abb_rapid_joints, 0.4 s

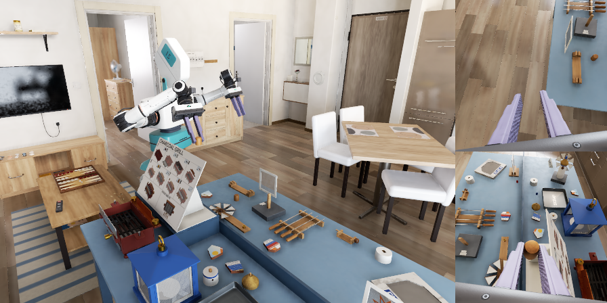R joints 110 62 -79 96 -114 99 58, 562 -443 402, 55 -34 -76, -53 -85 0, 27. L joints 115 46 -77 112 -86 97 58, 471 174 380, 45 -7 -89, -15 -99 0, 34. Torso joints 391. Base. Camera 1248 -1424 780, -45 82 -34, 88 48 -1
T_ROB_R: MoveAbsJ [110.4,61.8,-79.0,96.1,-114.1,99.2,58.0], vmax, fine, tool0;
T_ROB_R: g_MoveTo 26.6;
T_ROB_L: MoveAbsJ [114.9,46.4,-77.4,111.8,-85.5,97.2,58.3], vmax, fine, tool0;
T_ROB_L: g_MoveTo 33.7;
Set_torso [391.5];
Set_base [0.0,0.0,0.0];

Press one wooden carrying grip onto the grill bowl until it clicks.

T_ROB_R: MoveAbsJ [113.6,70.9,-81.4,91.4,-115.0,96.1,48.8], vmax, fine, tool0;
T_ROB_R: g_MoveTo 0.4;
T_ROB_L: MoveAbsJ [115.1,46.2,-77.4,111.6,-85.5,97.3,58.3], vmax, fine, tool0;
Set_torso [390.4];
Set_base [0.1,0.0,0.0];
